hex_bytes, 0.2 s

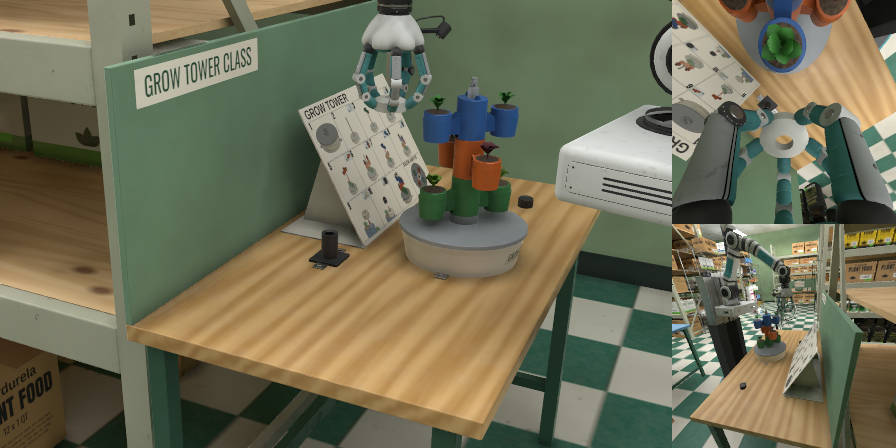R 101 331 1439, -1 100 0, -53 -1 -85, 51, tips 0 -33 146, 32 -10 146, 20 28 146, -19 27 146, -32 -10 146. Base. Camera 655, 1 37 93, 100 -2 0

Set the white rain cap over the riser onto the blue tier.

94D66B66780E7FF770C53800800800800800800800800800800800800800800800800800800
